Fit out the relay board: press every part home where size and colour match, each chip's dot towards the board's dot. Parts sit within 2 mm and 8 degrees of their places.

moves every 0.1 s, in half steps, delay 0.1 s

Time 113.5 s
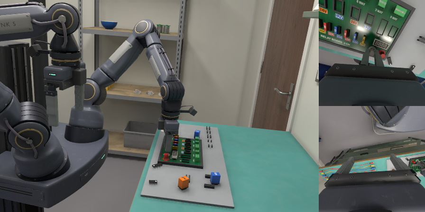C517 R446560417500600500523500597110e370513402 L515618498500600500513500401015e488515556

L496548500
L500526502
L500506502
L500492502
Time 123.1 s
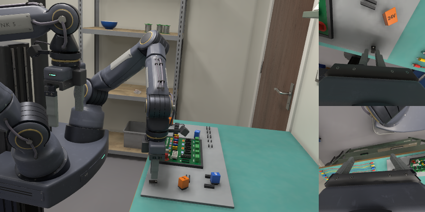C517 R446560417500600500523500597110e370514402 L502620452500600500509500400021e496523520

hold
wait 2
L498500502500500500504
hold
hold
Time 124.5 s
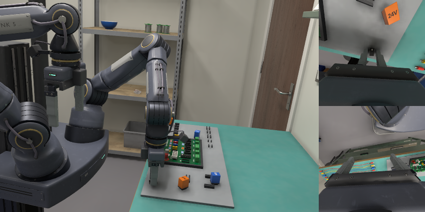C517 R446560417500600500523500597110e370514402 L503624451500600500507500400025e497525518

L498500502
hold
L498498502500500500475
hold
hold
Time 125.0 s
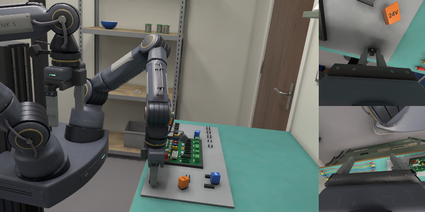C517 R446560417500600500523500597110e370514402 L503624451500600500507500400025e497525518

hold
hold
hold
L502488504500494500500
L506470510500482500500
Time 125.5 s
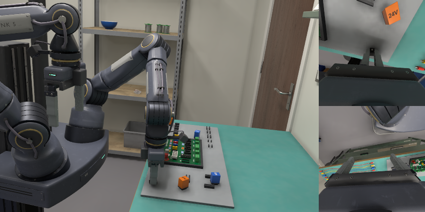C517 R446560417500600500523500597110e370514402 L503624451500600500507500400013e497525518

L512454518500464500500
L518448528500440500500
L524460532500426500500
L526480536500420500500
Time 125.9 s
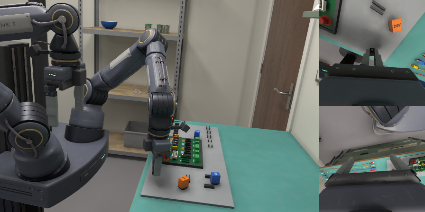C517 R446560417500600500523500597110e370514402 L506615455500600500539500408013e493519524

L526496536500422500500
L526498536500422500500
L526498536500420500500
L526498534500420500500
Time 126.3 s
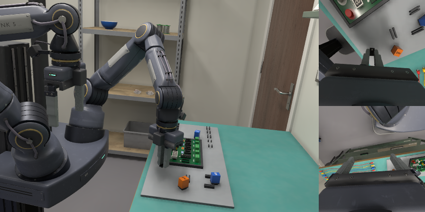C517 R446560417500600500523500597110e370514402 L511614462500600500579500438013e491516526

L526500536500418500500
L526498534500420498500
L526498536500422498500
L526498536500420500500
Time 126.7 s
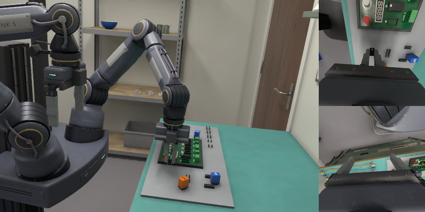C517 R446560417500600500523500597110e370514402 L517614468500600500600500491013e488513528

L526498536500420500500
L526498534500420500500
L528500536500418500500
L526500534500420500500
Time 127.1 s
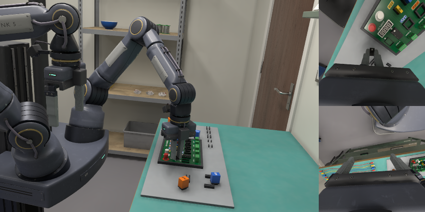C517 R446560417500600500523500597110e370514402 L523614476500600500588500548013e485511529

L526498536500420500500
L526498534500420500500
L526502534500424500500
L522508528500436500500
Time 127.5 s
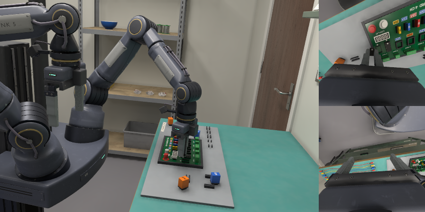C517 R446560417500600500523500597110e370514402 L529614483500600500541500591013e484510528

L514516522500454498500
L506522512500476498500
L500520504500490500500
hold
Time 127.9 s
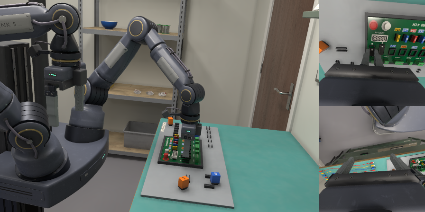C517 R446560417500600500523500597110e370514402 L532618487500600500514500599013e485511527

L498502502
hold
hold
L500504500
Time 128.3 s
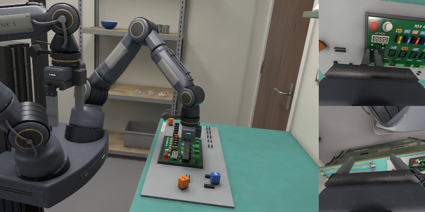C517 R446560417500600500523500597110e370514402 L532619487500600500513500599013e485511527

L502510500
L502514502
L500516502
L498524502
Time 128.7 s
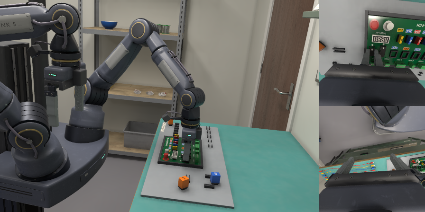C517 R446560417500600500523500597110e370513402 L532621487500600500513500599013e487513526

L498532502
L498534502
L498530502
L498516502
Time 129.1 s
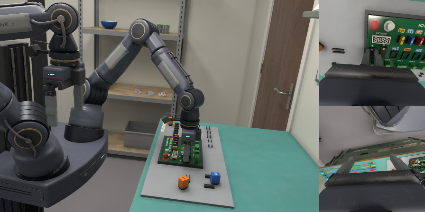C517 R445560417500600500523500597110e370513402 L532622487501600500513500599013e487513525

L498502502
L498498502
hold
hold
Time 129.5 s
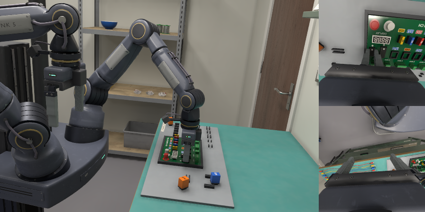C517 R446560417500600500523500597110e370514402 L532622487500600500513500599013e487513526

hold
L498498502500500500510
L498498502500500500508
hold
hold
